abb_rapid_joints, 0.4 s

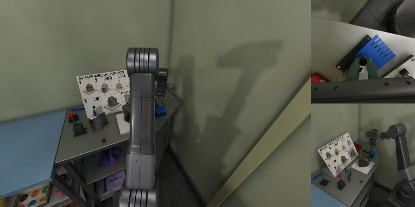R joints 15 43 67 0 70 -76, 606 -209 81, 1 0 -100, -88 48 0, 17. Torso joints 423. Base. Camera -83 -19 601, 79 -17 -59, -21 -98 0
MoveAbsJ [14.6,42.9,66.6,0.2,70.2,-76.0], vmax, fine, tool0;
g_MoveTo 16.5;
Set_torso [423.5];
Set_base [0.0,0.0,0.0];

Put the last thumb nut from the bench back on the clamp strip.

MoveAbsJ [14.6,43.0,66.7,0.1,69.9,-20.2], vmax, fine, tool0;
g_MoveTo 9.5;
Set_base [0.1,0.0,0.0];
